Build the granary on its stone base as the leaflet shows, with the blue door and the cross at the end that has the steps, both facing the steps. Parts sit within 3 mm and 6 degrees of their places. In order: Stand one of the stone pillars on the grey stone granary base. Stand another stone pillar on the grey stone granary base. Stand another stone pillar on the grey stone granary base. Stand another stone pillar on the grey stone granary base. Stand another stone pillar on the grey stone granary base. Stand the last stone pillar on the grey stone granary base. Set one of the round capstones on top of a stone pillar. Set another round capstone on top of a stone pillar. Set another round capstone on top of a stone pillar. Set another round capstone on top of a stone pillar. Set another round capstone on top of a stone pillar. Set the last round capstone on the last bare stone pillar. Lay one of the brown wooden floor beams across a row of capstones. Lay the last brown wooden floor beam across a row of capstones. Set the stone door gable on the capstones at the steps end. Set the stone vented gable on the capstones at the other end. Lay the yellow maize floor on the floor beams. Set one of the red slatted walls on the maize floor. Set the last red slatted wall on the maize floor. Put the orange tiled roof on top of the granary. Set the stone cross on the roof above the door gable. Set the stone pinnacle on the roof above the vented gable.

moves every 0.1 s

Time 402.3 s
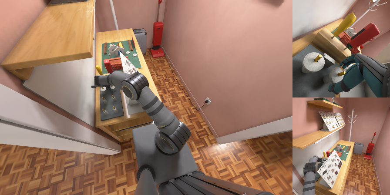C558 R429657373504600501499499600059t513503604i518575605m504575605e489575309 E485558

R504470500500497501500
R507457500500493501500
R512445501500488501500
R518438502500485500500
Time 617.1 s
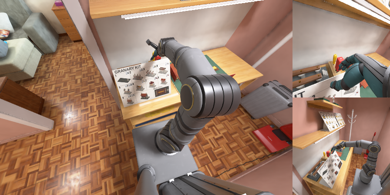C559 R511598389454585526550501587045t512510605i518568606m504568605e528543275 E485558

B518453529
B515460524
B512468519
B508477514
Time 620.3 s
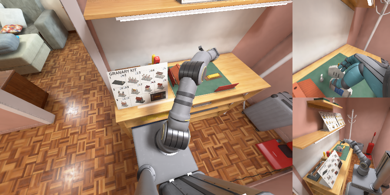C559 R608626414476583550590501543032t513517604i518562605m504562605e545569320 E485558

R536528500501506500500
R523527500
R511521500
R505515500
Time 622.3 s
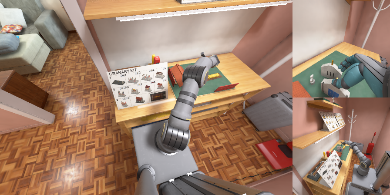C559 R616637414478583551592500539032t513517604i518562605m504562605e551576323 E485558

R499522500e500508504
R499533500
R500538500
R500535500
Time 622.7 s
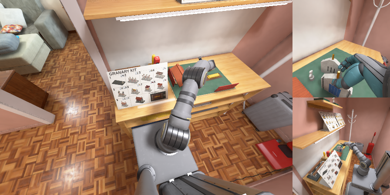C559 R616646414478583552592500538032t513517604i518562605m504562605e552579324 E485558

R500530499
R500519500500500499500
hold
hold
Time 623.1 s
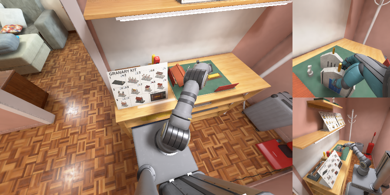C559 R616653414479583552592500538032t513517604i518562605m504562605e555582325 E485558

hold
hold
Rt500505500i500495500m500495500
hold
Rt500505500i500495500m500495500
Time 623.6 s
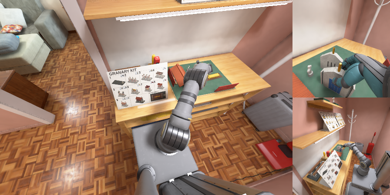C559 R616653414479583552592500538024t513521605i518558605m504558605e555582325 E485558

Rt500504500i500495500m500495500
Rt500504500i500495500m500495500
Rt500504500i500495500m500495500
Rt500504500i500494500m500495500
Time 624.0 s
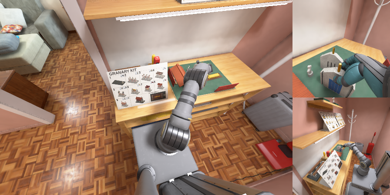C559 R616653414479583552592500538016t513524605i518553606m504553605e555582325 E485558

Rt500501500i500499500m500499500
Rt500506498i500496498m500499499
Rt501512496i500493497m500497498
Rt501515495i499491497m500495498
hold
R500493500i499490497
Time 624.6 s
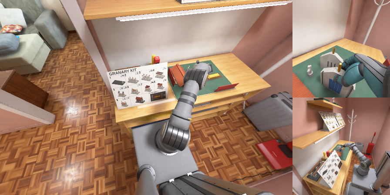C559 R616653414479583552592500538013t513526604i517552605m503553605e555582325 E485558

R499482500m500495498
R494469500500499500500
R483457500500496500500
R471452499500493500500
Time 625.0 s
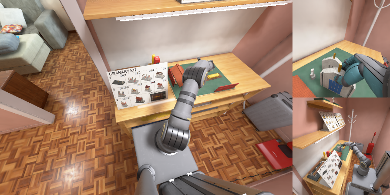C559 R613644414478583551592500540013t512526604i517552605m503553605e552579324 E485558

R459453499500490500500
R452456498500488500500
R447460499500486500500
R444461499500486501500
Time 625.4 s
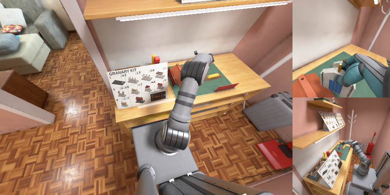C559 R598631414472583548586499551013t512526604i517552605m503553605e546567318 E485558

R444461499500487501500
R444460498500489501500
R446459498500490500500
R447458497500492500500
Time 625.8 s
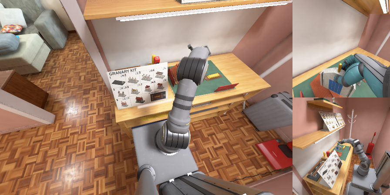C559 R581618413466583544579499561013t512526604i517552605m503553605e538559312 E485558

R448457497500494501500t503514496
R449455496501496501500
R450453496
R452453495
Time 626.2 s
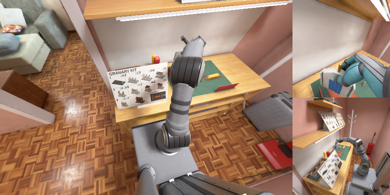C559 R564604412464582544576499565013t512526604i517552605m503552605e530553304 E485558

R452452496
R452453496501500501500
R452453496
R450455495502500501500e483493482
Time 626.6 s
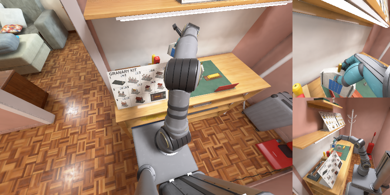C559 R551592411463582544576499565013t512526604i517552605m503552605e524549297 E485558

R448458495502499501500
R443466495502499502500
R440476495503498503500
R438491494503498504500
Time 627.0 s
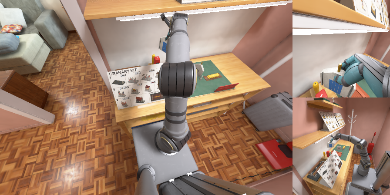C559 R533580409461580546576499566013t512526604i517552605m503552605e519548292 E485558

R438506494504497504500
R440519496504498504500
R443529499504500504500
R446536503502505503500
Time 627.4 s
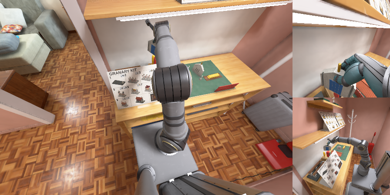C559 R512586408457576549575499567013t512526604i517552605m503552605e515547288 E485558

R449541507500509501500
R452543511499514499500
R456545515497518498500
R459545518496521497500
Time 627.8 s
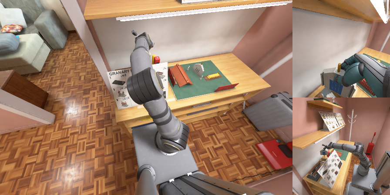C559 R498598411464577553582500557013t512526604i517552605m503552605e499555292 E485558

R463546520494523497500
R467548520494523497500
R470549518494521498500
R477547514496517498500
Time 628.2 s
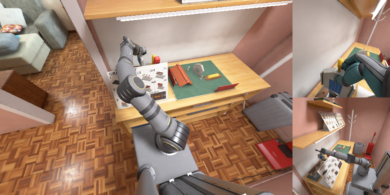C559 R488613418480581555594500535013t512526604i517552605m503552605e486573303 E485558

R485541509497511499500
R492531505
R497521502
R500511501500501500500
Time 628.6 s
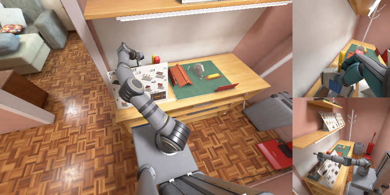C559 R483626420486583554597500525013t512526604i517552605m503552605e484584310 E485558

R501505500
R501502499
R501500499
hold
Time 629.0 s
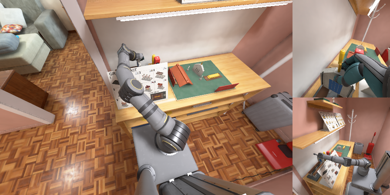C559 R483627420486583554597500525013t512526604i517552605m503552605e484585310 E485558

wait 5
R502498499
hold
hold
hold
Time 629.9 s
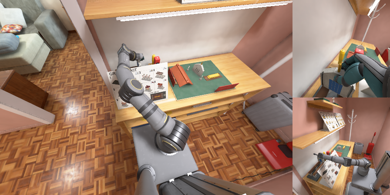C559 R484627420486583554597500525013t512526604i517552605m503552605e484585310 E485558

hold
R502498499500501500500
R503498499
R503499499
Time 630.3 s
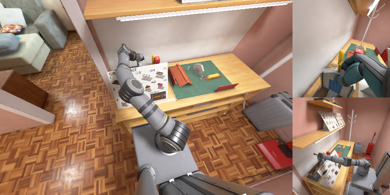C559 R484627420487583554597500524013t512526604i517552605m503552605e484585310 E485558

R502501499500501500500
R501502499
R501502499
R501502500
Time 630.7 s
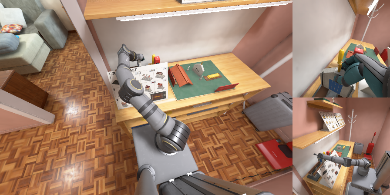C559 R484628420487583554597499523013t512526604i517552605m503552605e484585310 E485558

R501503500
R501503500
R501504499
R502504499
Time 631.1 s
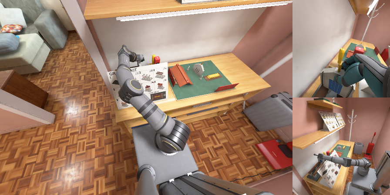C559 R484630420487583554597499523013t512526604i517552605m503552605e483586310 E485558

R501504499
R501503500
R501503500
hold
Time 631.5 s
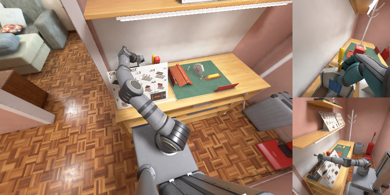C559 R484631420487583555597499523013t513526604i517552605m503552605e483586310 E485558

R501501499
hold
hold
R501498500
hold
hold
R501499500
R501498500
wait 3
Rt503513496i500491497
R501500500t501506498i500496498m500497499
Rt500499500i500501500m500501500
hold
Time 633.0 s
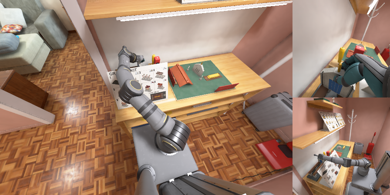C559 R484631420487583555597499523016t513525604i517553605m503553605e483586310 E485558

Rt500499500i500502500m500502500
Rt500498500i500502500m500502500
Rt500497500i500503500m500504500
Rt500492500i500508500m500508500
Rt500493500
Rt500495500
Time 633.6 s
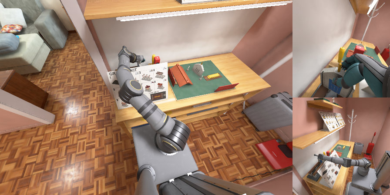C559 R484631420487583554597499523027t512520604i517558605m503559605e483587310 E485558

hold
hold
R501499500
R501493500
R501483500
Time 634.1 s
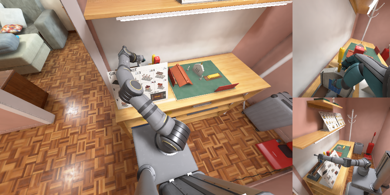C559 R484630420487583554597499523033t512516604i517562605m503562605e483586310 E485558

R502468500
R503454499
R515449497500499500500
R534452493500498500500
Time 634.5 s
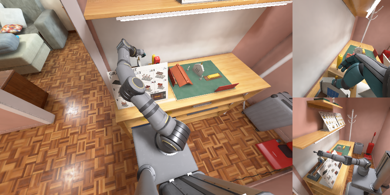C559 R486617420487583555597499524033t512516604i517562605m503562605e485582310 E485558

R551460490500496501500
R562468487500495501500
R567474486500495500500
R569477485500495500500
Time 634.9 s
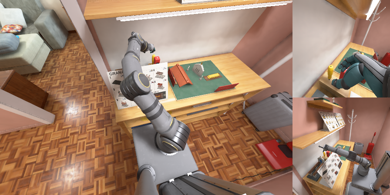C558 R505607416484583554596500529033t512516604i517562605m503562605e490568303 E485558

R569479486500495499500
R569480486500495500500
R564482487499495500500
R557484488
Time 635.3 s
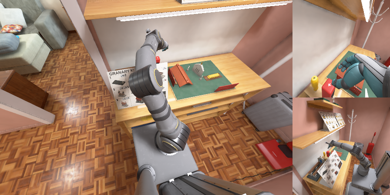C558 R526600412481583553594500534033t512516604i517562605m503562605e499558298 E485558

R541488491
R524493495500499500500
hold
R504499500
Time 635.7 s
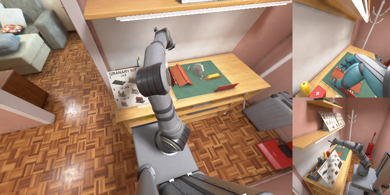C558 R533598410480583552593500536033t512516604i517562605m503562605e505554297 E485558

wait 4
R500500501
hold
hold
hold
B500499500
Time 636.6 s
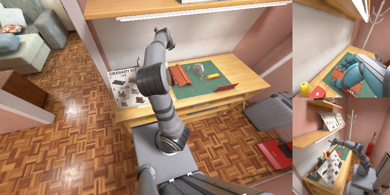C558 R534598410480583552593500536033t512516604i517562605m503562605e505554297 E485558

B500491500
B499477499
B498461498
B497450497
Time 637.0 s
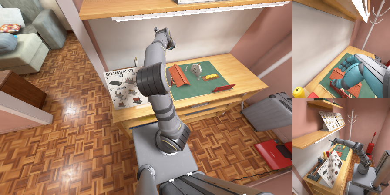C558 R534598410480583552593500536033t512516604i517562605m503562605e506554297 E485558

R502500501 B497443497
B497441497
B498443497
B498451498
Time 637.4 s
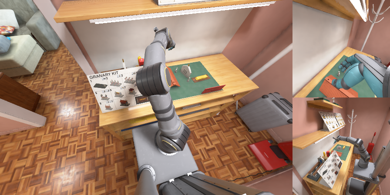C559 R533598410480583552593500536033t512516604i517562605m503562605e505554297 E485558

B498463498
B499478499
hold
hold
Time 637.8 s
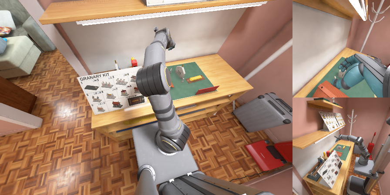C559 R533598410480583552593500536033t512516604i517562605m503562605e504554297 E485558

hold
hold
hold
R513506504500499500500
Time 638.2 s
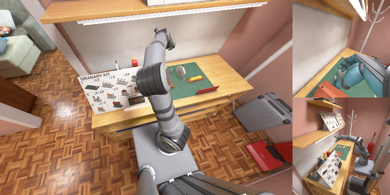C558 R533598410480583552593500536033t512516604i517562605m503562605e505554297 E485558

R526512508
R541520512500498500500
R551524514500497500500
R558527516500496500500
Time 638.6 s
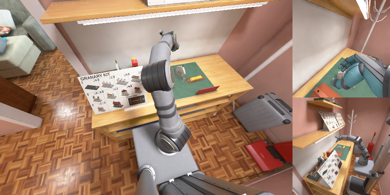C558 R543603413479583552593500538033t512516604i517562605m503562605e510555302 E485558

R561528517500496500500
R562530517500495500500
R561532517500495500500
R559535516501495500500
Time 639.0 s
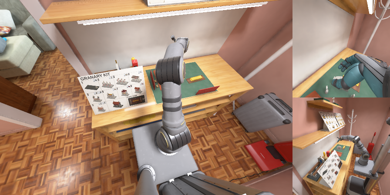C559 R560611418477583550591500542033t512516604i517562605m503562605e521558311 E485558

R555539515501496500500
R545542512501496500500
R534544509
R522540506
